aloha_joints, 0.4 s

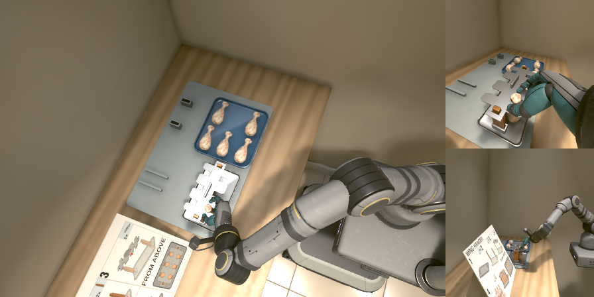R joints -26 46 22 82 111 -80 -1, 535 211 110, 62 -2 -78, -3 -100 0, 18, tips 13 19 104, 13 62 105, 5 37 58. Torso joints 576. Base. Camera 381 303 964, 20 -30 -93, -92 -37 -8
[-0.462, 0.795, 0.392, 1.436, 1.943, -1.395, -0.020, 0.22, 0.013, 0.019, 0.104, 0.013, 0.062, 0.105, 0.005, 0.037, 0.058, 0.576, 0.000, 0.000, 0.000]

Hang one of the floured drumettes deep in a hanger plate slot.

[-0.450, 0.711, 0.412, 1.516, 1.964, -1.408, -0.042, 0.33, 0.012, 0.011, 0.104, 0.013, 0.066, 0.105, 0.005, 0.037, 0.061, 0.576, 0.000, 0.000, 0.000]
